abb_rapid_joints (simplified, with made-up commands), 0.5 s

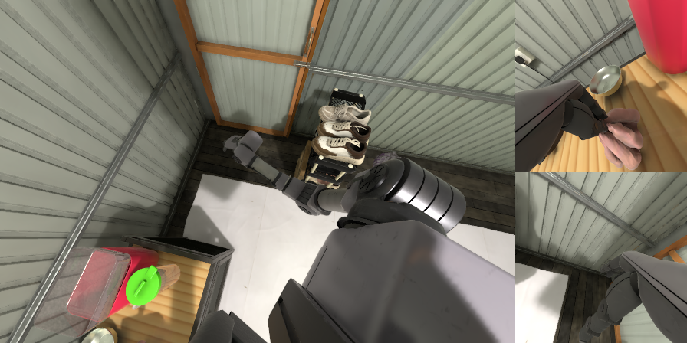R joints 6 6 90 6 -59 0, 522 -311 118, 0 0 -100, 100 0 0, 96, tips 15 -12 123, 26 105 124, 5 106 125, -16 106 122, -40 102 103. L joints -32 44 93 3 -36 66, 313 569 94, 1 1 -100, -82 -58 -2, 0, tips 12 -40 124, 21 -51 126, 5 -52 126, -11 -46 122, -28 -48 109. Torso joints 503. Base. Head -55 69. Camera 192 -46 912, 21 -30 -93, -82 -57 0
T_ROB_R: MoveAbsJ [6.3,6.2,89.7,6.3,-59.0,-0.1], v10, fine, tool0;
T_ROB_R: g_MoveTo 96.0;
T_ROB_R: Set_thumb [15.0,-12.0,123.1];
T_ROB_R: Set_index [25.9,105.4,124.4];
T_ROB_R: Set_middle [5.0,106.3,125.3];
T_ROB_R: Set_ring [-16.1,106.2,121.7];
T_ROB_R: Set_little [-39.7,102.0,103.2];
T_ROB_L: MoveAbsJ [-32.0,44.4,93.5,2.7,-36.1,66.1], v10, fine, tool0;
T_ROB_L: g_MoveTo 0.0;
T_ROB_L: Set_thumb [12.0,-40.2,124.4];
T_ROB_L: Set_index [20.7,-50.8,125.8];
T_ROB_L: Set_middle [5.0,-51.7,126.0];
T_ROB_L: Set_ring [-10.7,-46.5,122.0];
T_ROB_L: Set_little [-28.2,-47.9,109.2];
Set_torso [503.3];
Set_base [0.0,0.0,0.0];
Set_head [-55.2,68.8];

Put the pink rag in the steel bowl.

T_ROB_R: MoveAbsJ [6.3,6.3,89.6,6.3,-59.0,-0.1], v10, fine, tool0;
T_ROB_L: MoveAbsJ [-36.5,60.7,96.2,8.0,-36.7,80.0], v200, fine, tool0;
T_ROB_L: Set_thumb [21.4,-84.2,97.3];
T_ROB_L: Set_index [18.7,-24.9,111.8];
T_ROB_L: Set_middle [5.0,-37.5,118.5];
T_ROB_L: Set_ring [-10.2,-46.5,122.0];
T_ROB_L: Set_little [-28.1,-47.8,109.2];
Set_base [0.0,-0.3,0.0];
